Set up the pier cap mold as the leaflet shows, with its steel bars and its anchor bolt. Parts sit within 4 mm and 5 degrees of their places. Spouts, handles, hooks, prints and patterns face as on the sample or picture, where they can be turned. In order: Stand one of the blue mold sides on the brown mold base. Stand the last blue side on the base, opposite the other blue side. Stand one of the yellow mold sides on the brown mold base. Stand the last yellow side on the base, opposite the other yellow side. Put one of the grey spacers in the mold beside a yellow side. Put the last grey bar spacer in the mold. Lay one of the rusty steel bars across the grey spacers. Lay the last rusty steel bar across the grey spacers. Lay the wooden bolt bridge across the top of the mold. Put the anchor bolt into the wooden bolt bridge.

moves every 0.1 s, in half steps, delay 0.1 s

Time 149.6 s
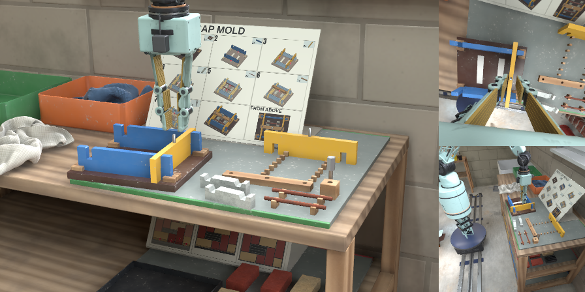C519 R472615625501600500594499465026e407442580

R572482516499470502500
R572492516500464500500
R570500518501462498500
R568502517501462498500
R569504515501462498500
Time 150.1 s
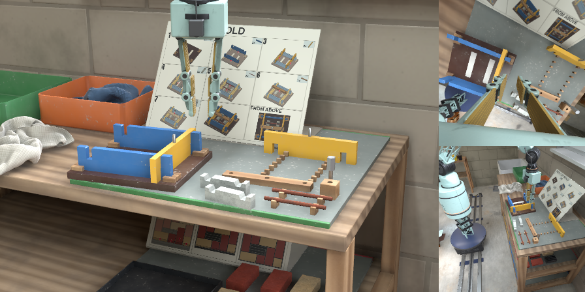C519 R488609629499600500600501491032e414448580

R569506515501460498500
R566508517501460498500
R566508517501462496500
R568508517501462496500
R567508515501462496500
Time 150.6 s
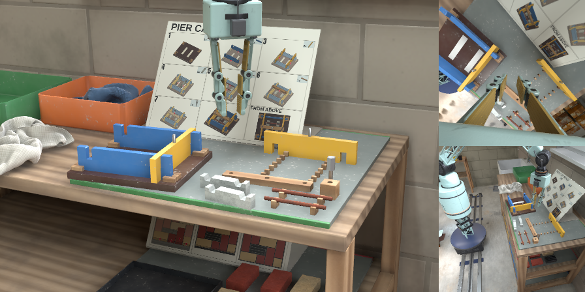C519 R506610633499600499596501526032e424459583

R569510515501462496500
R567508515503462497500
R568510517503462499500
R566510517501462498500
R566512517501462496500
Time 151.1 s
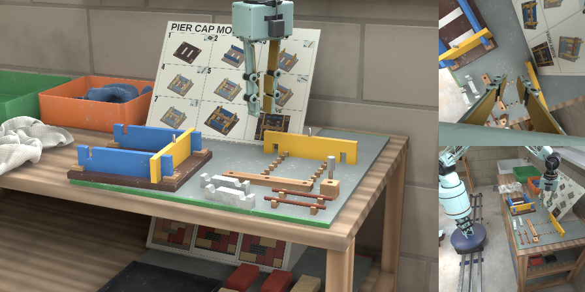C519 R524612637499600500581501558032e434473585

R566514517501462496500
R567514515503462497500
R566518517503462497500
R567520515501466496500
R564526516501470496500
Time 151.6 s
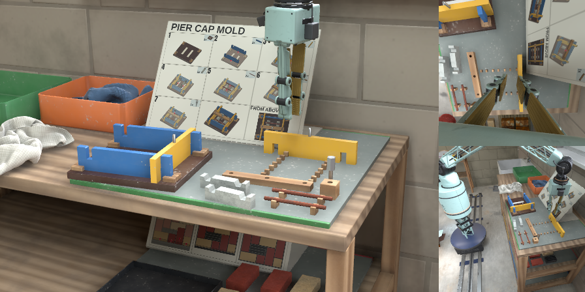C519 R541615641499600500556501583032e444492587

R550530514501482498500
R531526508501492498500
R515518505501498496500
hold
R501500503
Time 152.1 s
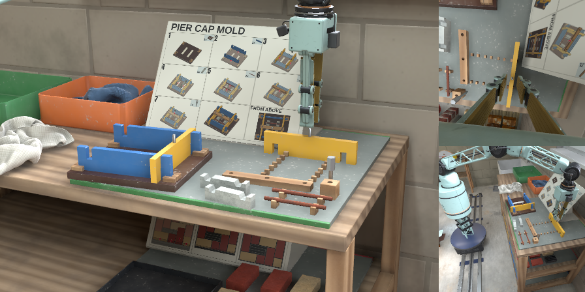C519 R552622643499600499542501591032e451511589

R499500502
hold
hold
R502510501
R500524500
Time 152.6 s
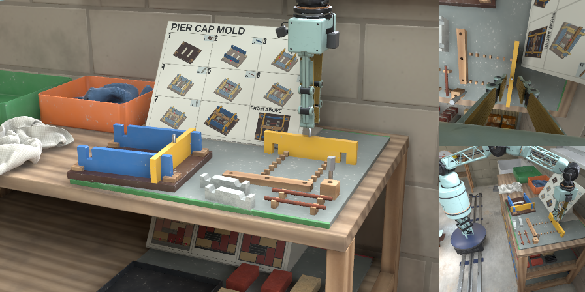C519 R552621643500600500543500590032e451509589

R500546500
R500558500
R500560500
R500550500
R500530500
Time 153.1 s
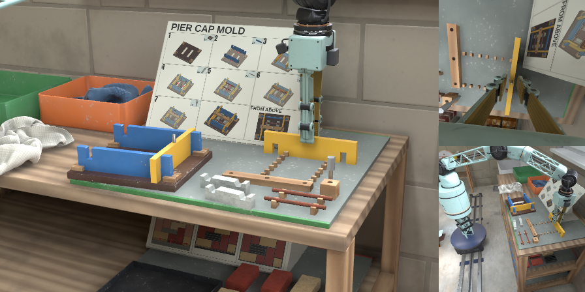C519 R552633643500600500543500590032e452515590

R500518500
R500508500
hold
hold
R500500500500500500468
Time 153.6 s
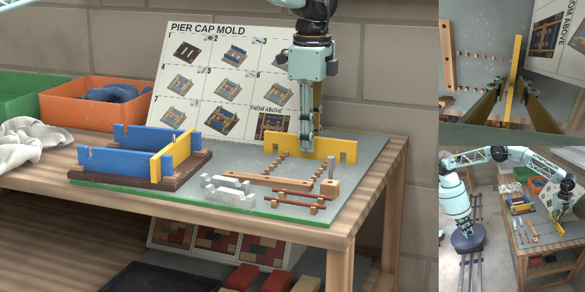C519 R552638643500600500543500590032e453517590

hold
hold
hold
hold
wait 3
R500490500
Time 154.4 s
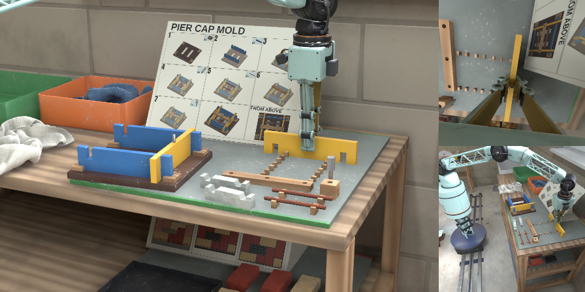C519 R552638643500600500543500590013e453517590

R500476500
R496450499
R490430499
R469414499500504500500
R444416499499512502500
